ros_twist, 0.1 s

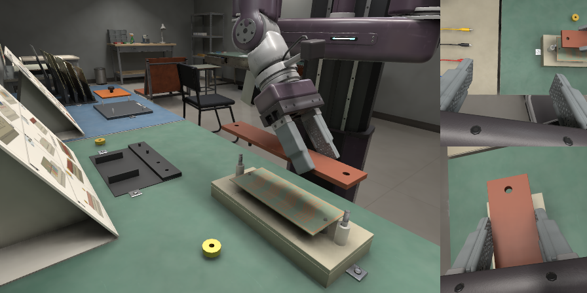R 373 123 151, 17 63 -75, 96 -27 0, 51. L 301 379 352, 53 -23 -82, -40 -92 -1, 94. Base. Camera 749 232 324, -73 -56 -39, -62 79 2

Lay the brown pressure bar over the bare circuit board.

right_twist: {linear: {x: 0.002, y: 0.031, z: -0.075}, angular: {x: 0.02, y: 0.02, z: 0.01}}
right_gripper: {position: 0.042}
left_twist: {linear: {x: 0.000, y: 0.000, z: 0.000}, angular: {x: 0.00, y: 0.00, z: 0.00}}
left_gripper: {position: 0.094}
cmd_vel: {linear: {x: 0.000, y: 0.000}, angular: {z: 0.00}}
